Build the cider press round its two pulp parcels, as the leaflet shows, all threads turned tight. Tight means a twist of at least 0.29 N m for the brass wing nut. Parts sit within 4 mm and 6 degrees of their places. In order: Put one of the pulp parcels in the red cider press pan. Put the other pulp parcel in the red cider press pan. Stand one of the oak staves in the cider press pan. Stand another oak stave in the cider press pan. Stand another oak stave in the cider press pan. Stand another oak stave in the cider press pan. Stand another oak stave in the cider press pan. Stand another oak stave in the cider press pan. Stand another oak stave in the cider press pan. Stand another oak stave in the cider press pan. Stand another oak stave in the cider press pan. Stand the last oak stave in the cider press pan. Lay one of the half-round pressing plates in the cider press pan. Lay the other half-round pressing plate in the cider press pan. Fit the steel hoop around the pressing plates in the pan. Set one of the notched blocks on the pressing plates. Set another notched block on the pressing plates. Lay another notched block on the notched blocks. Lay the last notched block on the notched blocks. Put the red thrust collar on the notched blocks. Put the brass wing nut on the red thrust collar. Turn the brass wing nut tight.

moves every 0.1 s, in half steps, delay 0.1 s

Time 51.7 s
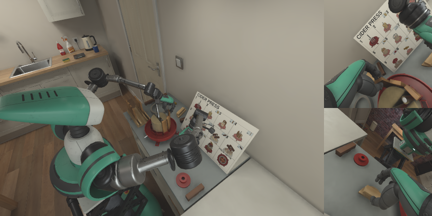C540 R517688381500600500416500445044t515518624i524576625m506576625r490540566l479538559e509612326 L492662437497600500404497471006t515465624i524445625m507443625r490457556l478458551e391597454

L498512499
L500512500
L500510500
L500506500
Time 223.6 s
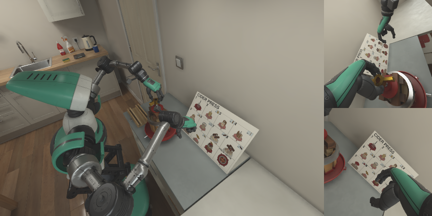C540 R513647376500600500574500567048t515515624i524578625m506578625r490541566l478539560e452613287 L474632432502600499410503543028t514474624i523430625m506431625r490458556l478458551e390596498

L499510502
L500510500
L499510498
L499510498
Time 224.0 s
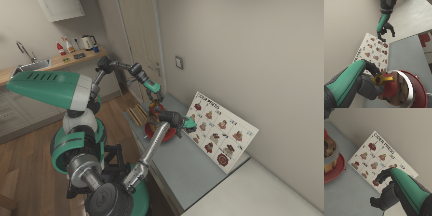C540 R513647376500600500574500567048t515515624i524578625m506578625r490541566l478539560e452613287 L474635432503600499410503543028t514474624i523431625m506431625r490458556l478458551e390597499

L498508499
L498498499
L501496498
L501498498
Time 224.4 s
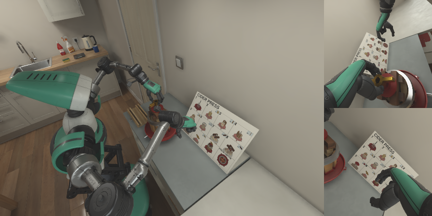C540 R513646376500600500574500567048t515515624i524578625m506578625r490541566l478539560e452613287 L474636432503600499410503543028t514474624i523431625m506431625r490458556l478458551e389597499

hold
hold
hold
L499498496500546500500e522550511
L499498498499592502500e543582511
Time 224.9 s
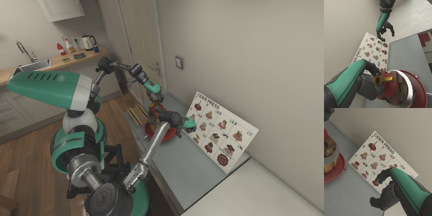C540 R513647376500600500574500567048t515515624i524578625m506578625r490541566l478539560e452613287 L474636432503600499410503543028t514474624i523431625m506432625r490458556l478458551e390597499

L501500498498618501500
L501500496498620501500
L500500494498620499500
L500500494498614499500e581522441
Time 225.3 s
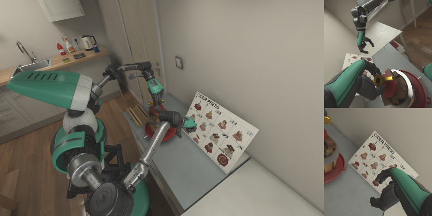C540 R513647376500600500574500567048t515515624i524578625m506578625r490541566l478539560e452613287 L475636433501600498458502591028t514475624i523432625m506432625r490458556l478458551e400611499

L500500494498576501500
L500500494499534502500t502482496i499508498m500507498r500499500
L497502495t500493499i500503500m500502500
L497502495t499500500i500499500m500499500r500501500
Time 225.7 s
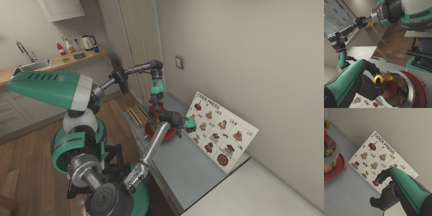C540 R513647376500600500574500567048t515515624i524578625m506578625r490541566l478539560e452613287 L475636433500600497510503599028t515476624i523432625m506433625r490458556l478458551e411614491

Lt499500500i500498500m500498500r500501500
Lt499500500i500497500m500497500
Lt500500499i500497500m500496500
L501500498t500503499i500494500m500494500r500500501l500501501
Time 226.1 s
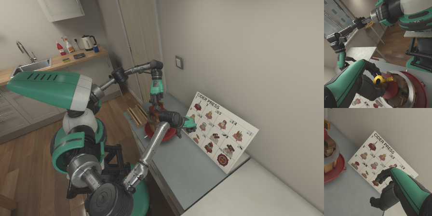C540 R513646376500600500574500567048t515515624i524578625m506578625r490541566l478539560e452613287 L475636432500600497511503599034t515480625i523430625m506432625r490458556l478458551e411614490

L500482500t500505499i500494500m500493500r500501504l501503503
L500464500l500501504
L498456499t500502500i500497500m501497500r500501507l501502504
L498464499t500500501l501501505
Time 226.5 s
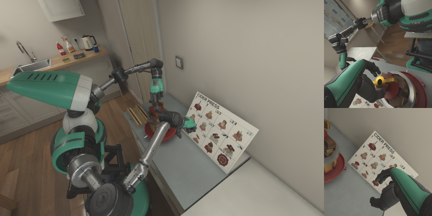C540 R513647376500600500574500567048t515515624i524578625m506578625r490541566l478539560e452613287 L475633432500600497511503599045t515484624i523424625m506424625r490459559l478460553e411613489

L498478499r500500504l501501504
Lr500500502l500500503
Lr500500502
Ll500500501
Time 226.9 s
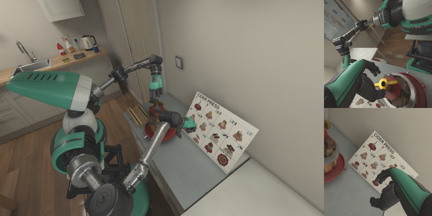C540 R513647376500600500574500567048t515515624i524578625m506578625r490541566l478539560e452613287 L475628432500600497511503599046t514484624i523423625m506423625r490460565l479461559e412611488

hold
Lt505498500i501496500m500499501
Lt530483498i502480499m500487503r500501505l500500502
Lt550461486i503459491m500461500r498491535l500501513
Lt549441468i502446478m499440488r493449554l493478540
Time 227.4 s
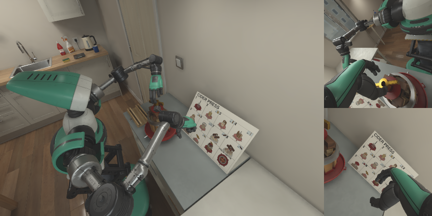C540 R513647376500600500574500567048t515515624i524578625m506578625r490541566l478539560e452613287 L475628432500600497511503599048t532476625i525411625m507416627r490461569l479461560e412611488

Lt521433456i501458477m498441476r493405532l481435537
Lt490444460i500478484m498462477r494405497l479422515
Lt488470477i500491492r498441477l486439489
Lt493492494i499500500m499496497r500483488l496476486
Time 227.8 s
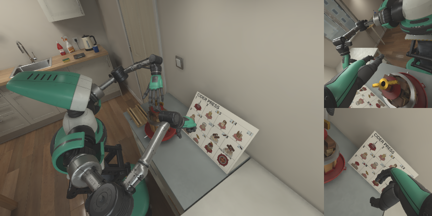C540 R513647376500600500574500567048t515515624i524578625m506578625r490541566l478539560e452613287 L475628432500600497510503599032t564403578i526362602m505350606r483367608l460395599e412611488

Lt500508506i494522517m499517512r500504503l500495496
Lt494522513i490556528m499571520r502543521l503520512
Lt482534512i493580521m501601488r505587503l512560509
Lt469542502i497570507m502585460r507589466l517576480
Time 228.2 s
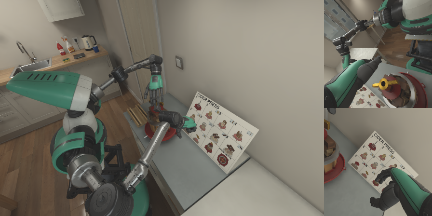C540 R513647376500600500574500567048t515515624i524578625m506578625r490541566l478539560e452613287 L475628432500600497510503599003t557412586i518395624m503393625r483383616l461393598e412611488

Lt470536494i500541497m502541455r506558450l514556462
Lt478525493i501514497m501509477l508521462
Lt490511497i500505499l504502482
Lt495504497i500502500m501500495r500501494l501500493
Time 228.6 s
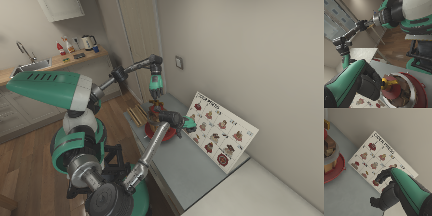C540 R513647376500600500574500567048t515515624i524578625m506578625r490541566l478539560e452613287 L475628432500600497510503599000t524453583i517449626m506457579r490460571l477461564e412611488

L495500496500488500500t498502498i500503499r500500496e486494512
L483502488502470499500m500500497l500500498
L472506483504450499500
L465506479504436499500r500500499
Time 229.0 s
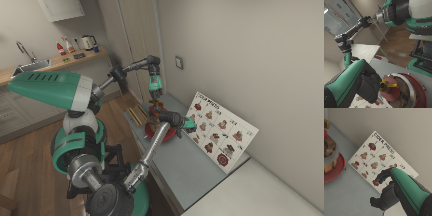C540 R513647376500600500574500567048t515515624i524578625m506578625r490541566l478539560e452614287 L473629430500600498498502600000t521456581i517452625m506457575r490460567l478461560e409610491

L470518481502442501500
L479534487502464501500e463498526
L487538509e473504519
L486522540
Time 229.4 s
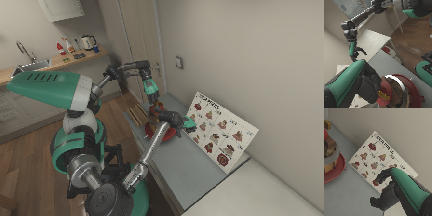C540 R513646376500600500574500567048t515515624i524578625m506578625r490541566l478539560e452614287 L467633427500600500465500594000t521456581i517452625m506457575r490460566l478461559e400609498

L493508563
L513500569
L537500557
L557500538500500500500
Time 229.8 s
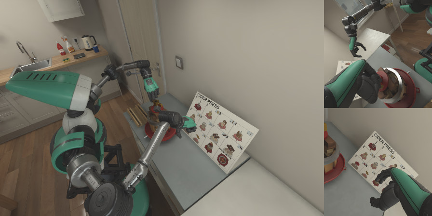C540 R512646376500600500574500567048t515515624i524578625m506578625r490541566l478539560e452613287 L468635438500600500465500594000t521456581i517451625m506457575r490460566l478461559e395612502

L567500514
L569502487e549488463
L555502462i500501500
L540500443
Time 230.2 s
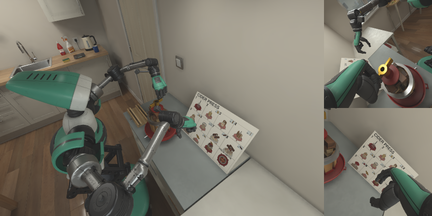C540 R513646376500600500574500567048t515515624i524578625m506578625r490541566l478539560e452613287 L481635440500600500465500594000t521456581i517454624m506457575r490460566l478461559e402612497

L517500432i500498501
L492500431
L464500439
L444500456i499496501e478494518
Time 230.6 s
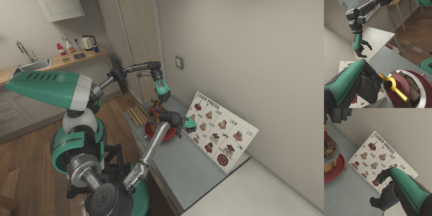C540 R513647376500600500574500567048t515515624i524578625m506578625r490541566l478539560e452613287 L483636428500600500465500594000t521456581i518454624m506457575r490460566l478461559e409610491

L432500482e463496531
L431500508e455500537
L440500534e448506541
L455498553i500502500e449506537
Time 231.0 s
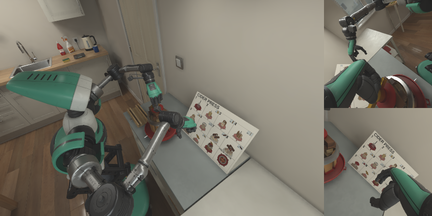C540 R513646376500600500574500567048t515515624i524578625m506578625r490541566l478539560e452613287 L470636425501600500465500594000t521456581i517449625m506457575r490460566l478461559e403609496

L478500566
L504502570
L529502561i501505498
L551502547
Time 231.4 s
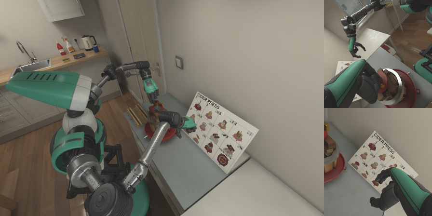C540 R513646376500600500574500567048t515515624i524578625m506578625r490541566l478539560e452613287 L467636437501600500465500594000t521456581i517449625m506457575r490460566l478461559e395612502

L564500522i500501500
L570500498i499498501
L561502471i499498501e550488461
L549502450i500502499
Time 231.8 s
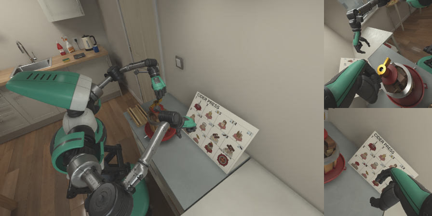C540 R513646376500600500574500567048t515515624i524578625m506578625r490541566l478539560e452613287 L479636441500600500465500594000t521456581i517452625m506457575r490460566l478461559e401612498

L526500437i500501499
L501500429
L474500436i499496501
L451500449i499495502
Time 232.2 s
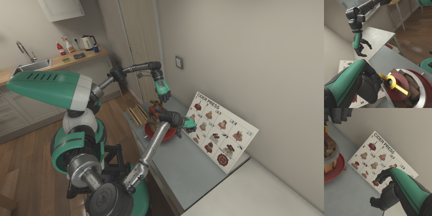C540 R513647376500600500574500567048t515515624i524578625m506578625r490541566l478539560e452613287 L483637429500600500465500594000t521456581i518456623m506457575r490460566l478461559e409610491

L437500473i499495502e467494527
L430500497e454492536
L434500524e445502542
L448500547i501506498
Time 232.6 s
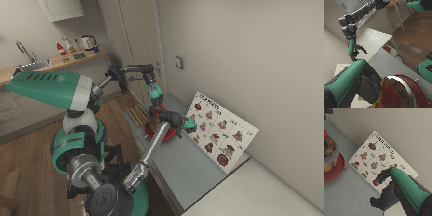C540 R513647376500600500574500567048t515515624i524578625m506578625r490541566l478539560e452613287 L473637424501600500465500594000t521456581i517450625m506457575r490460566l478461559e404609495

L471500562i501508497
L494500569i502509497
L520500565i501504498
L544502555i501504498
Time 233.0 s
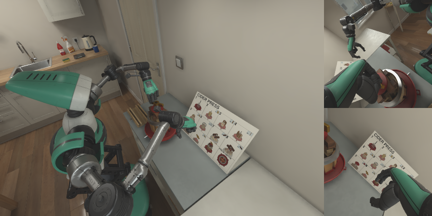C540 R513647376500600500574500567048t515515624i524578625m506578625r490541566l478539560e452613287 L466637436501600500465500594000t521456581i518455623m506457575r490460566l478461559e395612502

L559502533i501505498e531494480
L569502508i500503499
L565500480i500503499
L555502456i500502499
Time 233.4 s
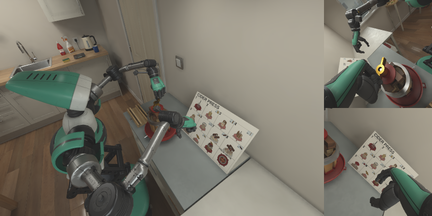C540 R513646376500600500574500567048t515515624i524578625m506578625r490541566l478539560e452613287 L478637442500600500465500594000t521456581i519460621m506457575r490460566l478461559e400612499

L535502440
L511502430i500499500
L483500432e507488490
L457500443i499496502
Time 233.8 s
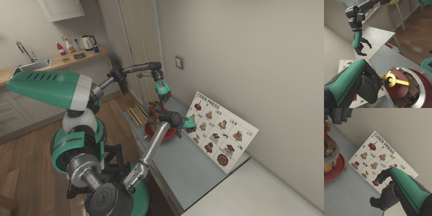C540 R513647376500600500574500567048t515515624i524578625m506578625r490541566l478539560e452613287 L484638430500600500465500594000t521456580i519464619m506457575r490460566l478461559e409611492

L455500461
L472498481
hold
hold
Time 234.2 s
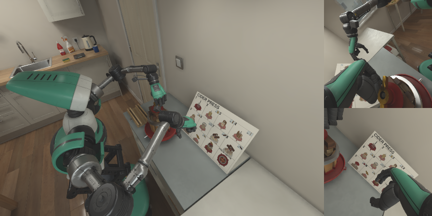C540 R513646376500600500574500567048t515515624i524578625m506578625r490541566l478539560e452613287 L477638423501600500465500594000t521456581i518459621m506457575r490460566l478461559e407610493

hold
L496500501
L491500502
L489502503499498502500
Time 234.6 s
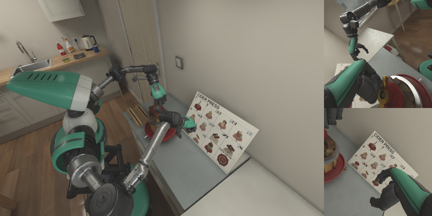C540 R513647376500600500574500567048t515515624i524578625m506578625r490541566l478539560e452613287 L477638423500600500465500594000t521456581i518459622m506457575r490460566l478461559e407610493

L487502502
L487500502
L485500500
L487498502
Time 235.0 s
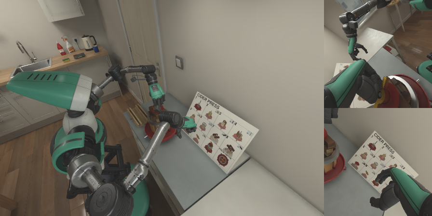C540 R513647376500600500574500567048t515515624i524578625m506578625r490541566l478539560e452613287 L475638424500600500464500593000t521456581i518458622m506457575r490460566l478461559e405610494

L485500502
L487498502
L487498502i500502499
L486498504
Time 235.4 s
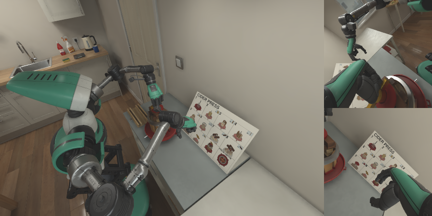C540 R513647376500600500574500567048t515515624i524578625m506578625r490541566l478539560e452613287 L473638424500600500465500593000t521456581i518458622m506457575r490460566l478461559e404610496

L488500507
L488500507i500503499
L488500507
L488500507
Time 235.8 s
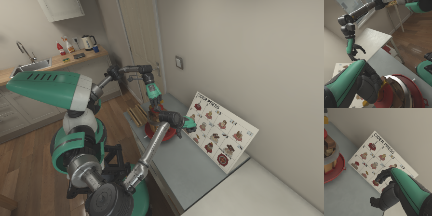C540 R513647376500600500574500567048t515515624i524578625m506578625r490541566l478539560e452613287 L470638425500600500465500594000t521456581i518457623m506457575r490460566l478461559e402611497

L489500509
L488500511
L488500513
L488500513i501508496
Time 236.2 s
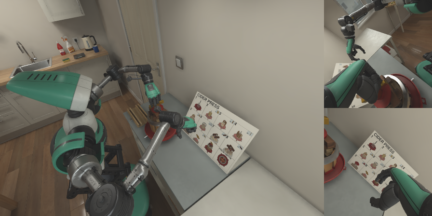C540 R513647376500600500574500567048t515515624i524578625m506578625r490541566l478539560e452613287 L469638426500600500464500593000t521456581i517454624m506457575r490460566l478461559e400611498

L488502513
L487502515
L488502517i501508496e484500510
L488502517i502509496e485494508
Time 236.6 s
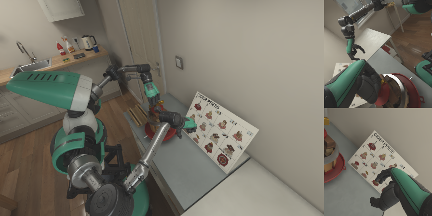C540 R513647376500600500574500567048t515515624i524578625m506578625r490541566l478539560e452613287 L467638428500600500465500593000t521456581i517449625m506457575r490460566l478461559e399611500

L488502517i502512496e488496507
L490504520i503517494
L492504520
L494506521i503518494
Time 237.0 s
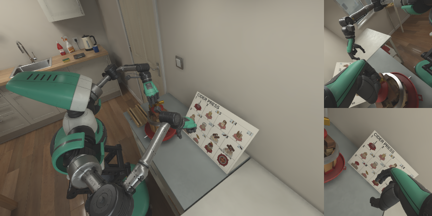C540 R513647376500600500574500567048t515515624i524578625m506578625r490541566l478539560e452613287 L466637429500600499465501594000t521456581i516443627m506457575r490460566l478461559e397611501

L499500504500500500500
hold
hold
L496500507i503517494
